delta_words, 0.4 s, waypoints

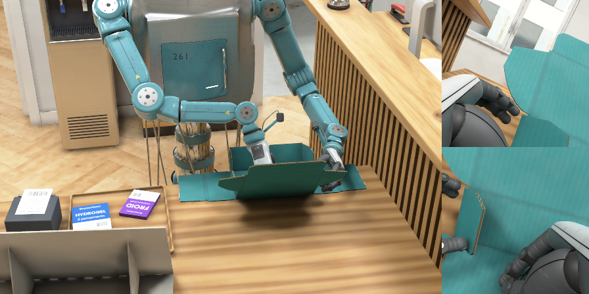R 149 1097 1603, 44 89 13, -9 19 -98, 0, tips 15 46 122, 22 50 125, 4 42 120. L 247 1064 1561, -73 29 -61, -58 21 79, 69, tips 16 -6 125, 21 -90 126, 4 -90 125. Base. Camera 1913, -1 52 85, 100 1 0

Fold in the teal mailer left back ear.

R left 1 down 12 away 1 tipaway 0t505526486i496480489m500498499 L right 6 down 2 near 10 tipaway 7 cw 3 tipleft 10 open 15t499511499i500496500m500496500 B500500500
